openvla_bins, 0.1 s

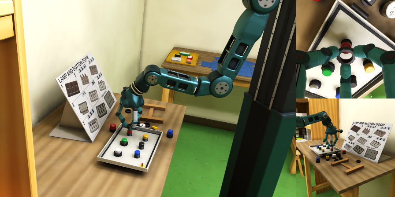R -74 109 1226, -9 91 41, 98 15 -11, 26, tips 0 -21 152, 19 11 152, -18 10 152. Base. Camera 696, 9 -90 -42

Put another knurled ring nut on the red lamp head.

128 128 128 128 128 128 19 128 128 128 128 128 128 128 128 128 128 128 128
